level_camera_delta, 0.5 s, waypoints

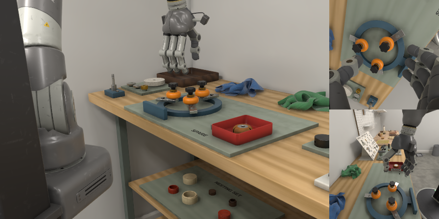R 61 191 1208, 13 97 19, -59 23 -77, 89, tips 0 -57 176, 30 55 178, 0 56 178, -30 55 178. Base. Camera 390, -2 28 96, 100 6 0

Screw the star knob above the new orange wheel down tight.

R491473486509472484501t500500500i500500500m500500500r500501500 B500500500
